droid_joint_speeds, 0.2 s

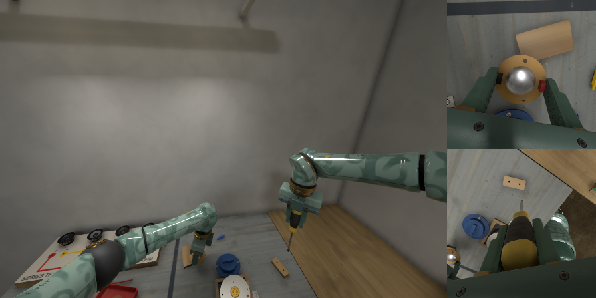R joints 114 19 -122 75 -91 85 -133, 553 -138 294, 2 -1 -100, -41 -91 0, 29. L joints 60 22 -69 69 86 -113 -5, 527 207 81, 0 22 -98, 100 8 2, 58. Torso joints 409. Base. Camera 135 18 687, 92 18 -35, 20 -98 0

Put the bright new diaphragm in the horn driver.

[0.00, 0.00, 0.00, 0.00, 0.00, 0.00, 0.00, 1.00, -0.06, -0.03, -0.18, 0.76, -0.08, -0.14, -0.70, 0.49, 0.001, 0.000, 0.000, 0.00]
